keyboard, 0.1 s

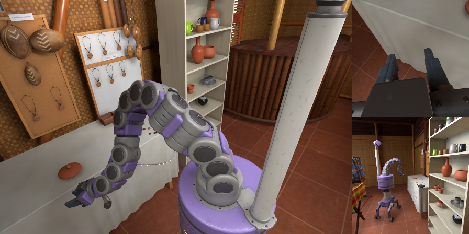R -454 691 496, -85 52 6, 7 0 100, 44. Base. Camera 1521, -2 52 85, 100 4 0

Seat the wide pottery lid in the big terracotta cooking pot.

> a7 f2 w18 e1
